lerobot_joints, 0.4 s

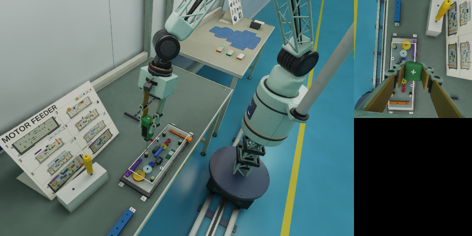R joints -33 37 108 16 25 -45, 674 468 1044, 9 20 -98, 90 -43 0, 41. Torso joints 219. Base. Camera 538 1105 1705, 2 -73 -68, -98 -15 13
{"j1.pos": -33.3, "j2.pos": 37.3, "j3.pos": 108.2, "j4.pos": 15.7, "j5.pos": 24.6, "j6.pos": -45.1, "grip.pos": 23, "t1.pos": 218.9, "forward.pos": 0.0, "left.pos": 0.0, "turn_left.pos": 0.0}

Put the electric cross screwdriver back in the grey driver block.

{"j1.pos": -36.2, "j2.pos": 37.2, "j3.pos": 103.6, "j4.pos": 12.4, "j5.pos": 28.8, "j6.pos": -38.8, "grip.pos": 17, "t1.pos": 218.9, "forward.pos": 0.0, "left.pos": 0.1, "turn_left.pos": 0.0}
